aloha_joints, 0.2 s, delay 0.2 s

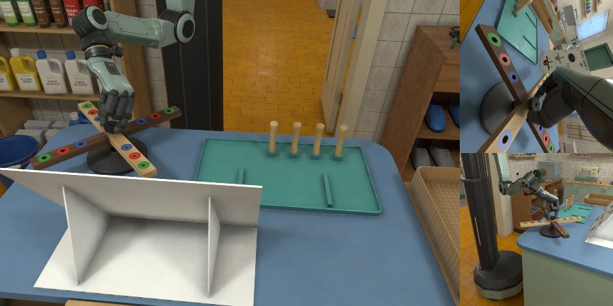R joints 49 12 101 35 -86 -89, 525 -332 959, 26 -35 -90, 79 61 0, 17, tips 19 31 148, 20 82 150, 8 53 82, -13 48 72. Torso joints 751. Camera 1379 -249 1480, -76 21 -61, 27 96 0
[0.853, 0.216, 1.755, 0.615, -1.496, -1.554, 0.15, 0.019, 0.031, 0.148, 0.020, 0.082, 0.150, 0.008, 0.053, 0.082, -0.013, 0.048, 0.072, 0.751]

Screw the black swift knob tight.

[0.741, 0.171, 1.842, 0.295, -1.357, -0.924, 0.02, 0.021, 0.047, 0.144, 0.022, 0.066, 0.146, 0.008, 0.053, 0.077, -0.013, 0.050, 0.068, 0.751]
